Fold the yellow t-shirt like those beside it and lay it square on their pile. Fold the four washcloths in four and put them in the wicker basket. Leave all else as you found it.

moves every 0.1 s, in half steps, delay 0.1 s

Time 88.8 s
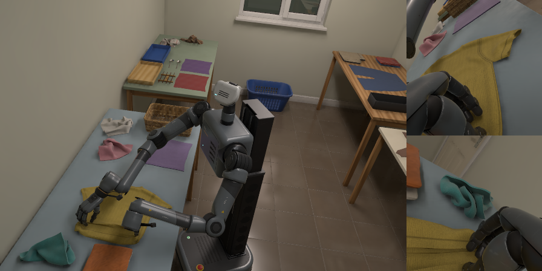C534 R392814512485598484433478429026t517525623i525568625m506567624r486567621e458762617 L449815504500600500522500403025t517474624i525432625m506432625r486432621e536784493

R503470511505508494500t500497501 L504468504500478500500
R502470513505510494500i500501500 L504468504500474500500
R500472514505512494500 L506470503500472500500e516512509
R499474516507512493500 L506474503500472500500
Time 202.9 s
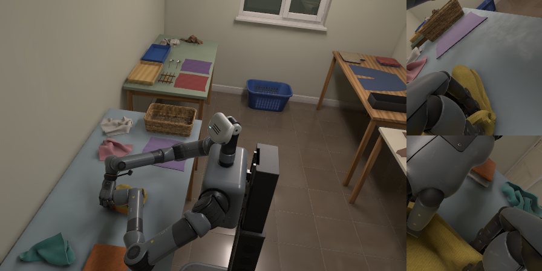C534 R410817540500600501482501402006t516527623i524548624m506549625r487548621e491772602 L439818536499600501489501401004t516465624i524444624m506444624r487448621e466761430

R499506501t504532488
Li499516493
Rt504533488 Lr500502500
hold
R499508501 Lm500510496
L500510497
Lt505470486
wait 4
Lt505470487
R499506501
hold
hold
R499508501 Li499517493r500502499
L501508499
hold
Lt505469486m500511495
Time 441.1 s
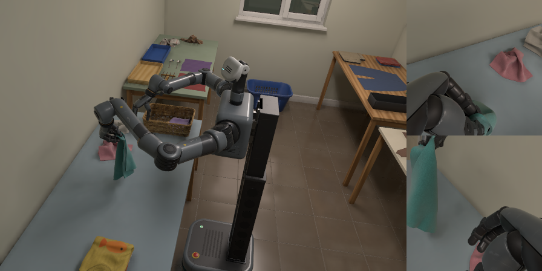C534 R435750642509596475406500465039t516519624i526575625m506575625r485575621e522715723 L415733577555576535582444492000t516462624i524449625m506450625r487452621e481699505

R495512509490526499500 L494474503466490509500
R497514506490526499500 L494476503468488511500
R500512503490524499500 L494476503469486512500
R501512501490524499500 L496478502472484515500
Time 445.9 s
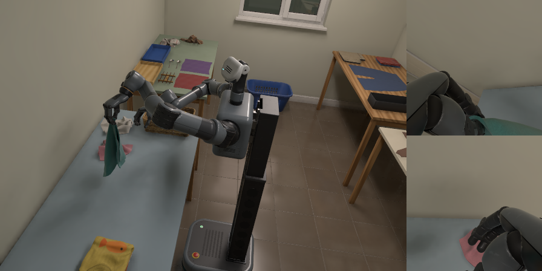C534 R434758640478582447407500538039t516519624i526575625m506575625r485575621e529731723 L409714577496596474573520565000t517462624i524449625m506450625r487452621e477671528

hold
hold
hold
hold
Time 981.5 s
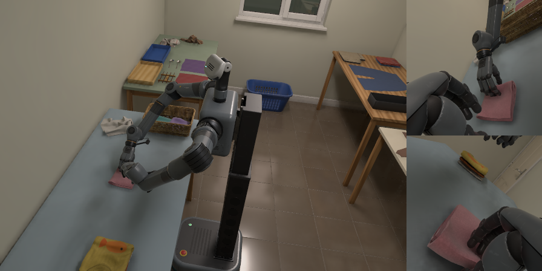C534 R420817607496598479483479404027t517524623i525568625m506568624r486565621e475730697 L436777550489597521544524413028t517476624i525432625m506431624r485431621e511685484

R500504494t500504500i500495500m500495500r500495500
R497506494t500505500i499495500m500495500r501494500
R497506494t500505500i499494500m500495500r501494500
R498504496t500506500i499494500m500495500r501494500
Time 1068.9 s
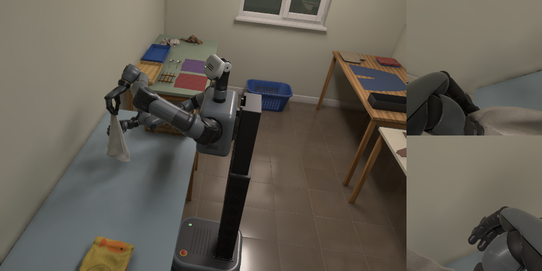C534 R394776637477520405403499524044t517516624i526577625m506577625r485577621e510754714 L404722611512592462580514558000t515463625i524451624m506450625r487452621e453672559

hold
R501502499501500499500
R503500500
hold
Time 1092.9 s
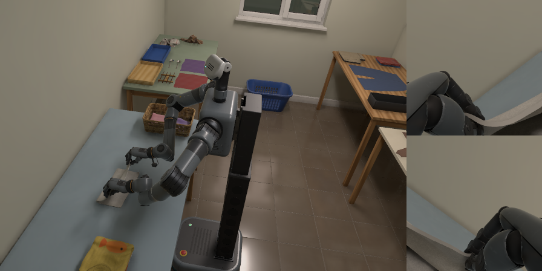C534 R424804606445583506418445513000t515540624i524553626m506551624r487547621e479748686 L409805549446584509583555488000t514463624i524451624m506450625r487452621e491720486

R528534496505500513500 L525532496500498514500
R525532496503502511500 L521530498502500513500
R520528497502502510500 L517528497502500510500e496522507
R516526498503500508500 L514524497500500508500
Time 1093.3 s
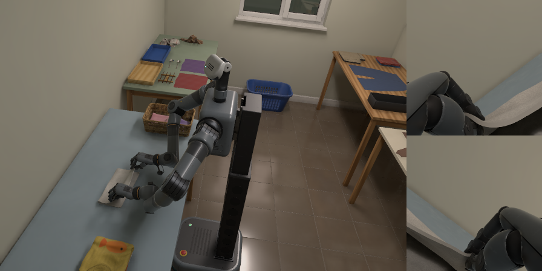C534 R429811606438578509423438512000t515540624i524553626m506551625r487547621e481753682 L414811549438578510577562489000t514463624i524451624m506449625r487452621e491726487

R510518498 L508516500
R503508500501500501500 L504508498499498501500
hold
L500498500
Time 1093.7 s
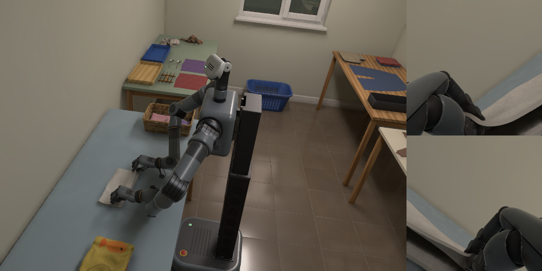C534 R430813606436576509424436511000t515540624i524553626m506551625r487547621e482755680 L415813548437577509576564489000t514463624i524451624m506449625r487452621e491728488

hold
hold
R503498500
R506500500e496498499 L497500500
R508502500e497498497 L496502502
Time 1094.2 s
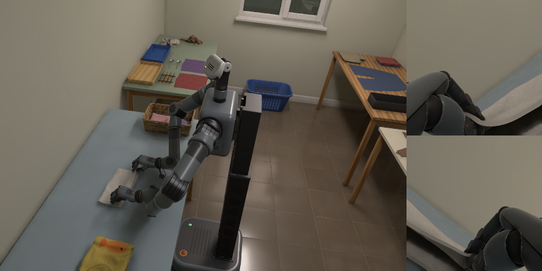C534 R430813605436577509424436511000t515540624i524553626m506551625r487547621e482755680 L415813548437577509576564489000t514463624i524451624m506449625r487452621e491728488

R511502500 L494502500501500501500
R511500500 L494502500
L497500500
R503500500
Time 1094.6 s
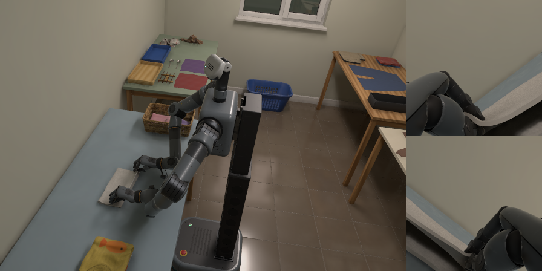C534 R432813605436577509424436511000t515540624i524553626m506551624r487547621e482755680 L413814549436576509576564489000t514463624i524451624m506449625r487452621e491729488

hold
L500500500
Lt506466484
Rt504522490i499488495m500497497r500505500 Lt505476490i499509496m500504497r500495500
Rt502501497i500503498m500509499r499512500 Lt503496497i501493500m500491499r499490500
Rt502486500i501513500m500517501r498520500 Lt502511499i502482500m500486499r498481500
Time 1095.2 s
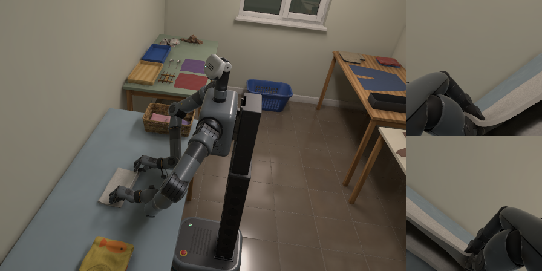C534 R432813605436577509424436511000t515540624i524554626m506552624r487550621e482755680 L413813549436576509576564489000t515462624i524450625m506448625r487450621e491729488

Rt502484500i501515500m500516501 Lt502514500i502482500r499487500
Rt501485500i501514499 Lt501515500i501485499m500488500r499492500
Rt500494500i501505499m500503500 Lt500506500i501495500m500494500r500495500
Rt500499500 Lt500501500
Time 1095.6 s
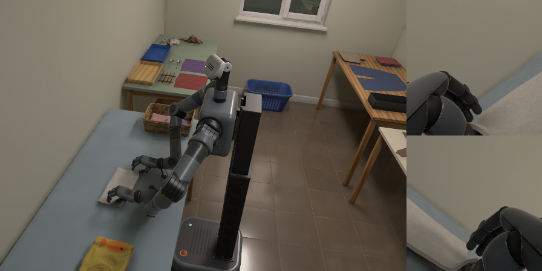C534 R432813605436577509424436511028t517525623i526569625m506569625r486568621e482755680 L413813549436576509576565489027t517475623i526431624m506432624r486434621e491729488

hold
Rm500499500
hold
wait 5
R510498498 L513498498
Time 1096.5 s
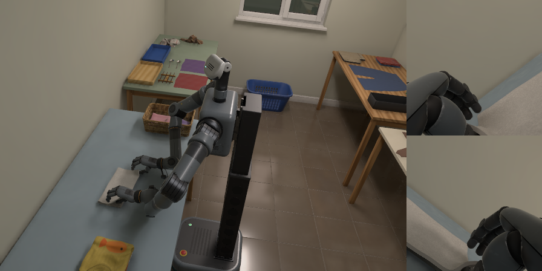C534 R432813605436577509424436511028t517525624i526569624m506569625r486568621e482755680 L413813549436576509576565489028t517475624i526431625m506431624r485431621e491729488

R523496497 L528496496
R532492495 L539492493
R538486495 L544488495499502499500
R538480495500494497500e497494511 L542484493498508496500
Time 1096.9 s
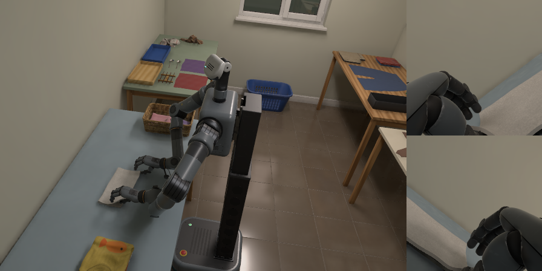C534 R439811604436577509424436511028t517525624i526569624m506569625r486568621e484756681 L421812547437577509576564489028t517475624i526431625m506431624r485431621e494726486

R537474496498488493500e492482523 L539478493498512493500
R533466501500482489500e490472534 L535468492497518489500
R530460501500478486500e488464541 L532460492497522486500
R527456501500478486500e487458543 L525454491497522486500
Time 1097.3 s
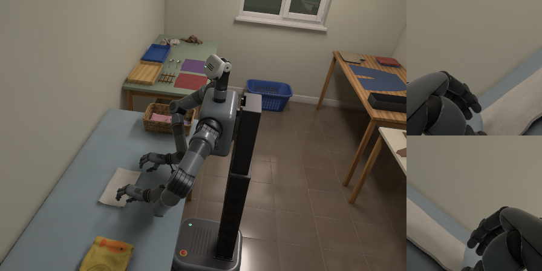C534 R446805604442581501419442501028t517525624i526569624m506569625r486568621e481751687 L429806546444582515579558478028t517475624i526431625m506431624r485431621e498713483

R526454502500480486500e490458540 L518452492497522486500
R520458502500484489500e492462534 L514456494497518489500
R513466501500488492500 L510466495497514492500
R506480500500492494500 L503480497
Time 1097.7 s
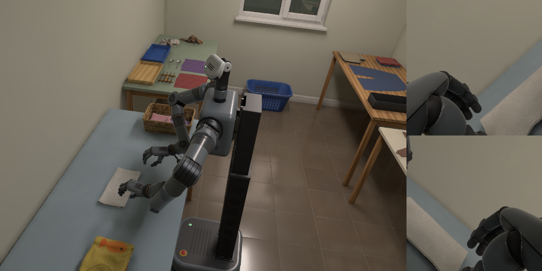C534 R451796604449586494414449491028t517525624i526569624m506569625r486568621e480743694 L433797545453586519580550466028t517475624i526431625m506431624r485431621e503699482

L500492497
hold
hold
R501500501
R499500501t500497500i500503500m500503500r500504500 Lt500503500i500497500m500497500r500497500
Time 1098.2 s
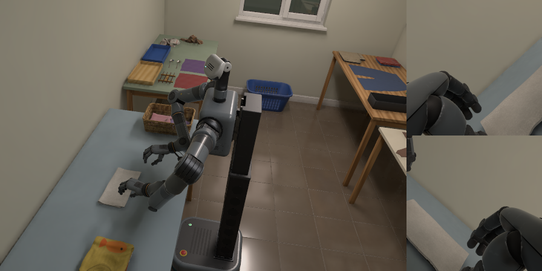C534 R451795604450586494414450490028t517525624i526569624m506569625r486568621e480742695 L433796544454587520579550465028t517475624i526431625m506431624r485431621e504698482

R492500500501496499500t500491500i501508500m500509500r499509500 L497498503497502494500t500508500i501492500m500492500r499492500
R482498499501492496500t500489500i501510500m500511500r499510500 L495498506495502490500t500511500i501490500m500490500r499490500
R476496499501488493500t500492500r499508500 L493496507494502486500r499492500
R473494499501486493500 L493496510494502483500
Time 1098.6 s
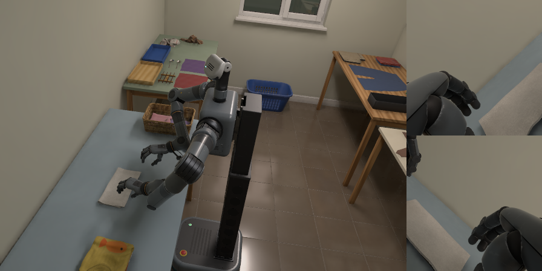C534 R448795604453588492413452485048t517515624i526578624m506579625r485579621e479739697 L432796545460590517582544463047t517485624i526422625m506421624r485421621e504696482

R470494499501486493500e491462516 L493494510491502480500
R466496498501484493500e489458514 L493494510490502479500
R465496497503482491500 L492494512490504479500
R465496497504480490500 L492496514491504478500
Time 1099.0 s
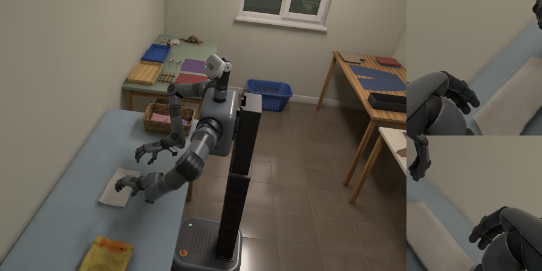C534 R441794603459591488413458473050t517514624i527579624m506580625r484580621e477730701 L431795547474596511587528459049t517486624i527421625m506420624r484420621e504695483

R465496497503480489500 L491494516489502476500
R464496494501480490500 L491496516488504478500
R464496494503480491500 L492500514488510481500
R463498493504478490500e489458500 L493502516488518483500
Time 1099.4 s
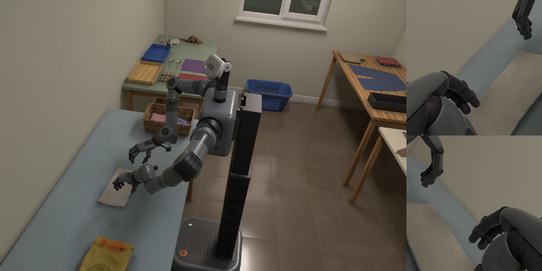C534 R434794602468594485416465459050t517514624i527579624m506580625r484580621e476723703 L429794550491599505588510454049t517487624i527421625m506420624r484420621e501695483

R460498493504478490500 L495502517490524488500
R460500493505478491500 L495502517491530492500
R463500490505478491500 L493502519493532493500
R464500488505478491500 L494502521493534493500
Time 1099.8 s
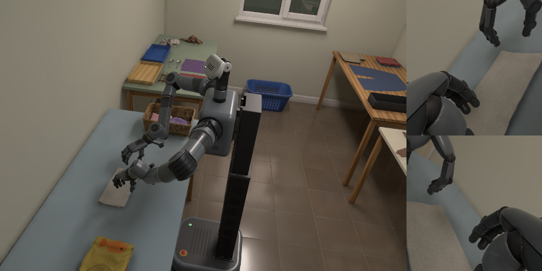C534 R426794600477596485422473444050t517514624i527579624m506580625r484580621e473715701 L428795554499600500577500437049t517487624i527421625m506420624r484420621e496695485

R464500488505478491500 L495504523493534493500
R464502488508478491500 L494504521493534493500e454482522
R467502485508478491500 L494504521493534493500
R467502483505476491500 L494504524493534493500
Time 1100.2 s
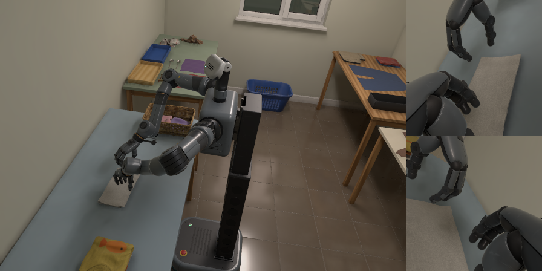C534 R419795597486598487431481430050t517514624i527579624m506580625r484580621e469708695 L427796559504600495559493419049t517487624i527421625m506420624r484420621e486692489

R467502480507476493500 L496506524496534496500
R467502474507474496500 L495504526501536499500
R467504466507474496500 L494506527503536500500
R465506461507474496500 L494506530504534501500
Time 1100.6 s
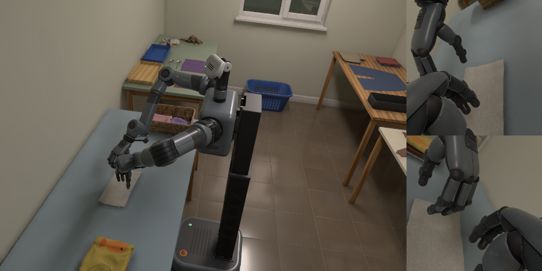C534 R412796592493599490445488417050t517514624i527579624m506580625r484580621e464702682 L425797564503600493536492407049t517487624i527421625m506420624r484420621e477690495

R465508459508476497500 L495508531504532501500
R468510458508476497500 L497510530506532500500
R473512461506476497500 L496512527506532500500
R475514465506478497500 L496514524504530501500
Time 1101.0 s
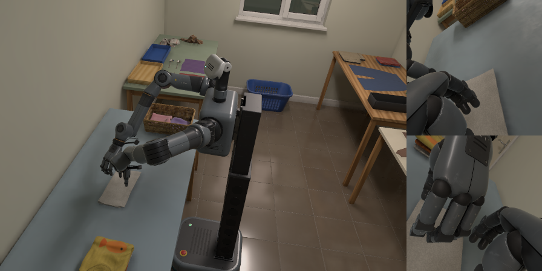C534 R405798583497600495461494408050t517514624i527579624m506580625r484580621e461700664 L424799571502600496512496401049t517487624i527421625m506420624r484420621e471694499

R479516472507478498500 L496514521504528501500e476526516
R485516478507478498500e503536450 L496514516504526501500e482522513
R491518486506482497500e502542469 L497516509504524501500e485524510
R496522493504486498500e502542477 L500520506503520500500
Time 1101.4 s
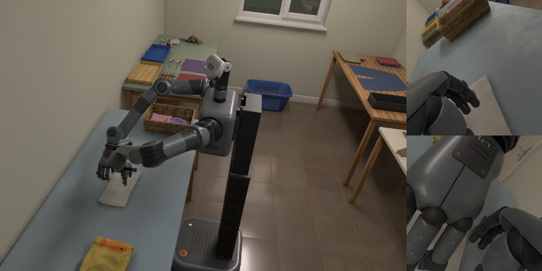C534 R402802578500600500476500403050t517514624i527579624m506580625r484580621e461707652 L423803574500600498493498400049t517487624i527421625m506420624r484420621e467700502

R498528496503490500500e505540486 L500526503503512500500
R501536499e504548496 L500534500
R501540501e504548498 L501540499
R500538503e506546497 L500540500
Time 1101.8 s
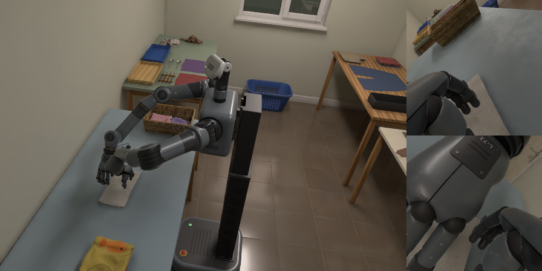C534 R402809578500600501480501402050t517514624i527579624m506580625r484580621e462716650 L423810574500600500487500401049t517487624i527421625m506420624r484420621e465705504

R499526501e507534498 L500526500
L501510501
hold
hold
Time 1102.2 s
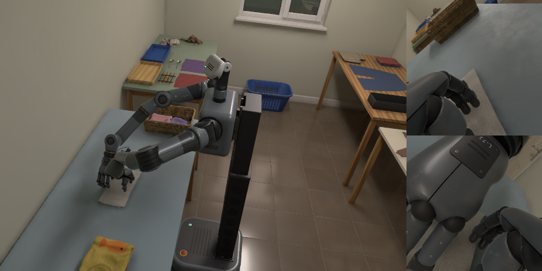C534 R402812578500600501480501402050t517514624i527579624m506580625r484580621e463721650 L423813574500600500487500401049t517487624i527421625m506420624r484420621e464707505

hold
R500506500 L499506499
R501516499 L499514499499500501500
R504522498500500497500 L500518500
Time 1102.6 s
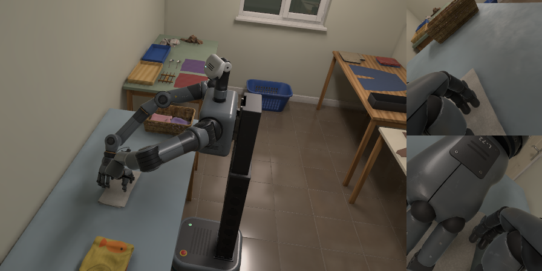C534 R402814578500600501480501402050t517514624i527579624m506580625r484580621e464722649 L423815574500600499487499401049t517487624i527421625m506420624r484420621e464708505

R503522500 L501518499
R504520498500500500500 L501516499
R503520500 L501516499
R500518500 L500514500
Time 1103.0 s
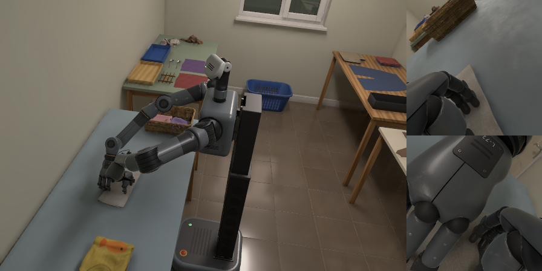C534 R402818578501600501480501402050t517514624i526579624m506580625r484580621e465727648 L423818574499600499487499401050t517487624i527421625m506421624r484420621e463710505

R501516501 L500508497m500499501
R501514501i500501501 L500508497i500499500
R500512500i500502501
hold
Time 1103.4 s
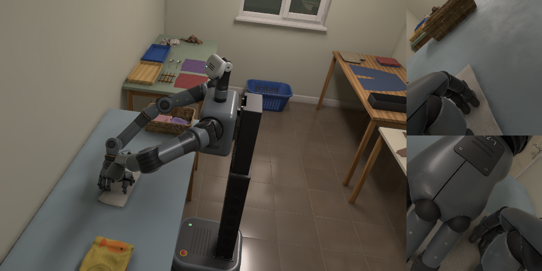C534 R402818577500600500480500402050t517513624i526578625m506580624r484580621e465728647 L423818574499600499487499401050t516487623i527420624m506420624r484420621e463710505

R501512501
R501510501i500503500 Lt501499500
Rt501501500 L499510499i500499501
hold
Ri500503500 Lm500498501
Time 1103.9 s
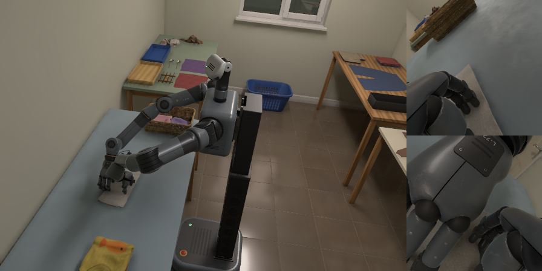C534 R402818577500600500480500402050t517513624i526579625m506580624r484580621e465727648 L423818574499600499487499401050t517487623i526421625m506420625r484420621e463710505

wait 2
Rt500505500i500496500m500496500r500495500 Lt500495500i500505500m500504500r500505500
Rm500495500 Li499506500m500505500
Rt500505500i500495500r500495500 Lt500495500m500505500r500505500
R501512501t500504500i500495500m500495500r500494500 L500508497t500496500i499506499m500505500r500505500
